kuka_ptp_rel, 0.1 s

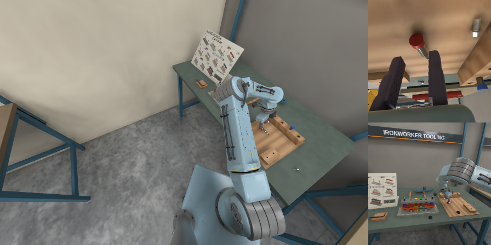R joints -30 71 -64 93 29 68 60, 585 -111 50, -18 -31 -94, 86 -51 0, 33. Torso joints 582. Camera 5 210 700, 51 20 -84, 36 -93 0

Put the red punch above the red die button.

PTP_REL {A1 -0.72, A2 1.48, A3 -0.87, A4 -0.78, A5 -1.72, A6 1.06, A7 1.60}
